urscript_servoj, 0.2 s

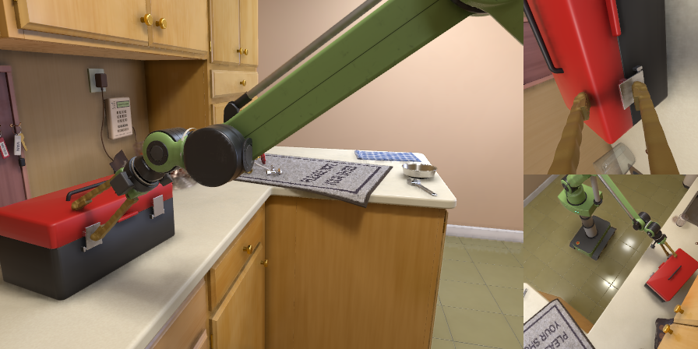R joints -80 47 125 1 38 92, 229 1027 149, 12 78 -61, -17 -59 -79, 58. Torso joints 321. Camera -441 559 433, 96 15 -25, 16 -99 0
servoj([-1.3918, 0.8221, 2.1864, 0.0231, 0.6601, 1.6066])
rq_move(101)
set_torso([0.321])

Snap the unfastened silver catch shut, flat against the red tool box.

servoj([-1.3909, 0.8273, 2.1786, 0.0245, 0.6565, 1.6050])
rq_move(165)
